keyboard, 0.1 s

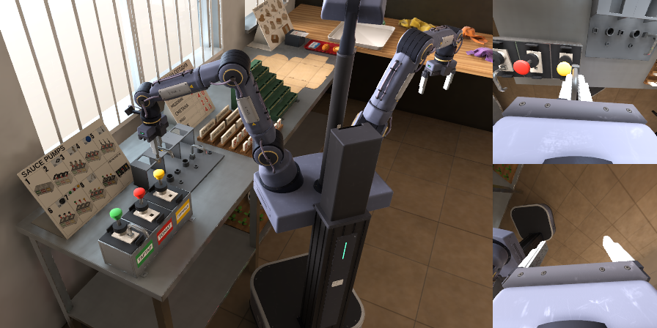R 774 855 1594, 0 100 0, 95 0 30, 110. L -317 920 1257, 3 100 3, 47 -4 88, 11. Base. Camera 1232, 0 62 79, 100 0 0

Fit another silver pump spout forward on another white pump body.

L> a2 r6 s23 x11
